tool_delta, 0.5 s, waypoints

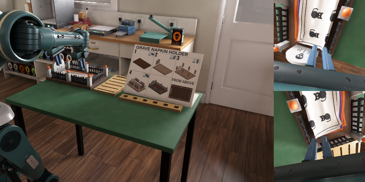R -326 516 1440, 8 98 17, 42 -19 89, 14. L -497 516 1520, 8 98 18, -41 20 -89, 14. Base. Camera 634, 1 42 91, 100 -2 0

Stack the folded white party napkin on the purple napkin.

R500505472501499500500 L500494471499500500500 B500500500
